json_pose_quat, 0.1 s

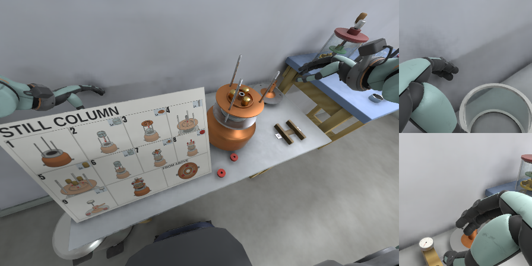R 525 -412 253, 56 45 -70, 70 -71 10, 31, tips 12 18 104, 20 61 105, 5 61 105. L 631 203 111, -4 -57 -82, -100 7 0, 81, tips 13 24 94, 18 -103 95, 4 -104 97. Base. Head -14 37. Camera 250 -22 457, 52 -19 -83, -23 -97 8
{"right": {"position": [0.525, -0.412, 0.253], "rotation": [0.104, -0.846, -0.366, -0.373], "gripper": 0.031, "thumb": [0.012, 0.018, 0.104], "index": [0.020, 0.061, 0.105], "middle": [0.005, 0.061, 0.105]}, "left": {"position": [0.631, 0.203, 0.111], "rotation": [0.220, 0.651, -0.698, 0.203], "gripper": 0.081, "thumb": [0.013, 0.024, 0.094], "index": [0.018, -0.103, 0.095], "middle": [0.004, -0.104, 0.097]}, "base": [0.000, 0.000, 0.000], "head": [-0.245, 0.647]}

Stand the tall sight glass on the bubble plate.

{"right": {"position": [0.526, -0.412, 0.253], "middle": [0.005, 0.062, 0.105]}, "left": {"position": [0.629, 0.187, 0.088], "rotation": [0.222, 0.650, -0.697, 0.205], "thumb": [0.013, 0.025, 0.094]}, "head": [-0.245, 0.649]}
